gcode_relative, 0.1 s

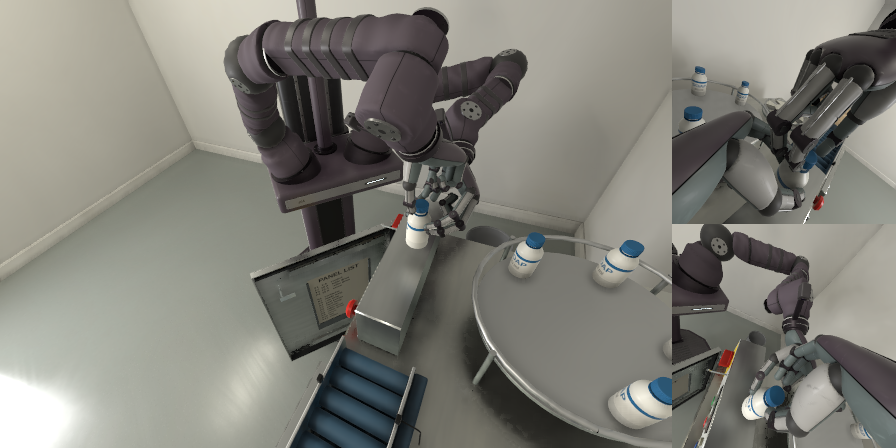R 594 30 1204, 0 0 -100, -42 91 0, 39, tips 15 14 140, 24 68 141, 6 69 141, -9 32 70, -22 31 63. L 601 37 1154, 22 -84 -50, -97 -25 0, 36, tips 15 -10 140, 24 -61 141, 6 -61 141, -9 -37 58, -23 -36 52. Camera 968 -219 1574, -70 16 -69, 31 95 -10

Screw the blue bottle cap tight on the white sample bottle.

T1 G91 G1 X0.2 Y0.3 Z-0.8 A0.0 B0.0 C0.0 S30.8
T1 M100 (thumb) 0.1 1.7 0.0
T1 M100 (index) 0.0 -3.0 0.1
T1 M100 (middle) 0.0 -2.4 0.0
T2 G91 G1 X0.0 Y0.0 Z0.0 A0.0 B0.0 C0.0 S21.2
